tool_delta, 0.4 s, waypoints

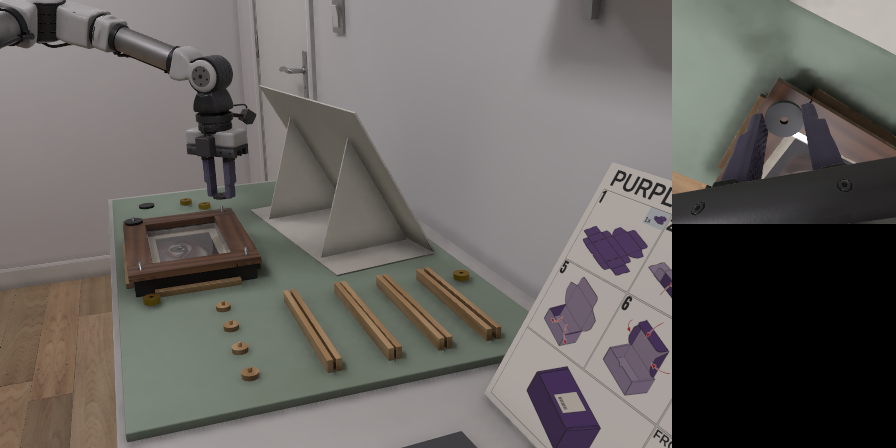R -237 360 1294, 0 100 0, 89 0 -46, 32. Base. Camera 456, -1 32 95, 100 4 0

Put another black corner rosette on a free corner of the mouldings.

R497500516500500500468 B500500500
